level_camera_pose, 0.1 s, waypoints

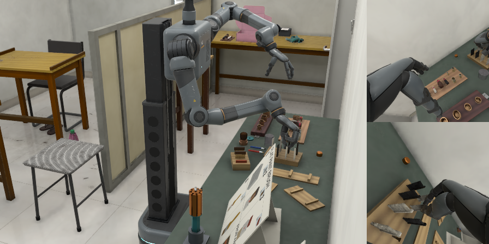R 448 803 1586, -19 91 -38, 89 0 -46, 0, tips 23 39 123, 24 54 122, 6 44 75, -13 40 67. L 482 600 1995, -7 99 -14, -89 0 45, 96, tips 17 13 122, 29 -106 123, 6 -107 125, -18 -107 121. Base. Camera 885, -1 39 92, 100 1 0
R612701647481591462589500454000t500500500i500500500m500500500r500500500 L621650749493599486411500545096t500500500i500500500m500500500r500500500 B500500500

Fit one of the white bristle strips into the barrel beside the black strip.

R612698647480591463588500453000t501507498i500496498 L621650748
